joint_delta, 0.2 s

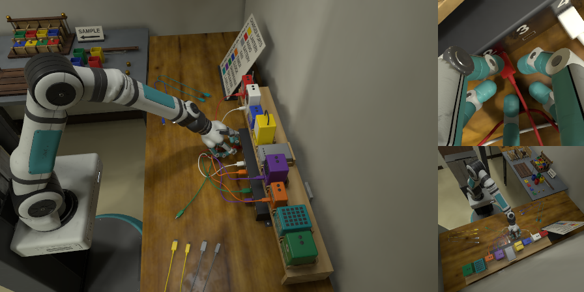R joints -27 24 113 114 -18 86, 649 223 32, 63 1 -78, -78 -1 -63, 38, tips 0 -25 147, 23 -8 146, 16 24 146, -16 22 147, -23 -8 146. Torso joints 470. Base. Camera 509 -465 906, 8 62 -78, 99 -12 1

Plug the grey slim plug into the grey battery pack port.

R496470510549489451501t500498500i502499500m500498501r500500500l498499501
